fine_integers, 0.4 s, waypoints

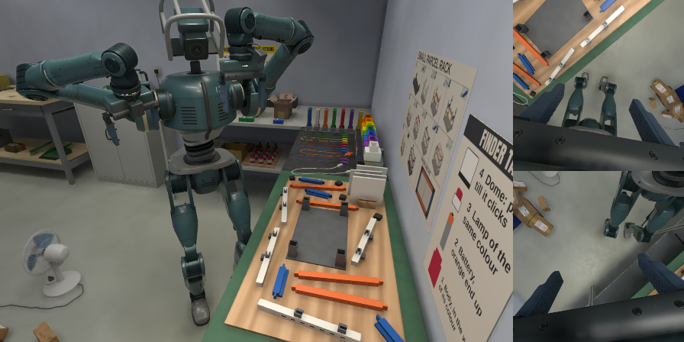R 326 -248 389, -33 0 -94, -35 93 12, 110. L 418 42 450, 2 -1 -100, -2 -100 1, 95. Base. Camera 1172 -236 645, -83 34 -45, 39 92 -3
32643,-24834,38875,5356,-27603,-869,11000,41843,4224,44965,31333,-323,323,9473,0,0,0

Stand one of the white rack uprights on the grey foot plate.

32662,-24825,38851,5354,-27601,-866,11000,44703,5110,36146,30637,-2692,2423,3674,-4,-2,1
